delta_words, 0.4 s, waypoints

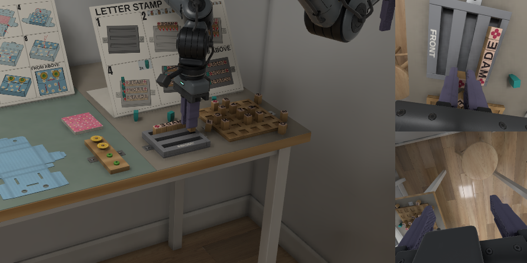R 494 477 1453, 0 100 0, 51 0 -86, 94. L 15 743 1478, 0 100 0, -50 0 86, 15. Base. Camera 794, 2 46 89, 100 -5 0

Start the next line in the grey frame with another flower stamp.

R right 0 L right 1 down 16 tipaway 0 close 7 B500500500
